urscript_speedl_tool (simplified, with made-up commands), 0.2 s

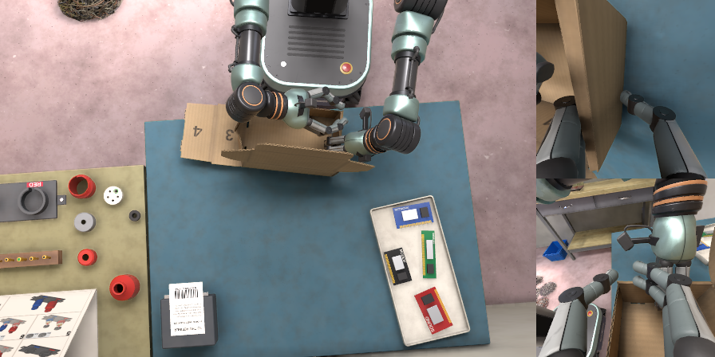R 162 1192 334, 90 44 1, -1 5 -100, 19, tips 0 -19 145, 12 18 147, -12 17 146. L 173 1284 264, -40 92 3, 91 40 -7, 5, tips 0 0 144, 12 -22 146, -12 -22 146. Base. Camera 2161, 0 99 15, 100 0 0

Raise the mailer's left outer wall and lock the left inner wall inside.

right: speedl(in_tool([-0.029, 0.003, 0.031, 0.00, 0.00, 0.00]), a=5)
right: rq_move(215)
right: set_thumb([0.000, 0.000, 0.000])
right: set_index([0.000, 0.000, 0.000])
right: set_middle([0.000, 0.000, 0.000])
left: speedl(in_tool([0.000, 0.000, 0.000, 0.00, 0.00, 0.00]), a=5)
left: rq_move(255)
left: set_thumb([0.000, 0.000, 0.000])
left: set_index([0.000, 0.000, 0.000])
left: set_middle([0.000, 0.000, 0.000])
set_base([0.000, 0.000, 0.00])
